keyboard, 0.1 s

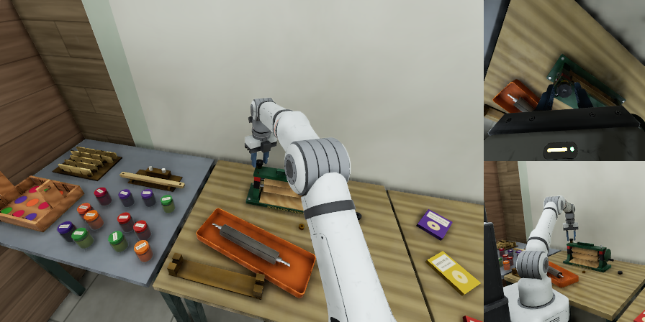R 70 550 669, 0 100 0, 90 0 44, 39. Camera 728, 0 63 77, 100 0 0

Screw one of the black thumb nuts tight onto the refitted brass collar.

> q12
